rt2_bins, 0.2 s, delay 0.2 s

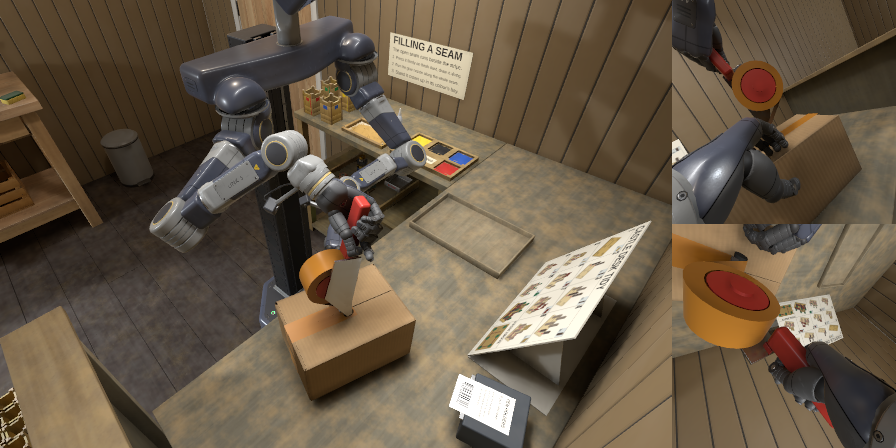R 557 -321 381, 90 -39 -18, 18 73 -66, 0, tips 43 71 89, 22 54 124, 7 28 79, -9 27 78, -19 29 76. L 398 -271 141, 25 -55 -80, -61 55 -57, 49, tips 15 -15 125, 21 -78 125, 4 -80 125, -13 -80 122, -27 -81 109. Base. Camera 833 -681 862, -52 53 -67, 74 68 -3

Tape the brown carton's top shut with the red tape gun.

0 137 148 127 122 130 128 255 128 128 128 128 128 128 128 128 128 128 128 128 128 128 128 128 128 128 128 128 128 136 128 128 128 128 128 128 128 129 128 128 128 128 128 128 128 128 128 128
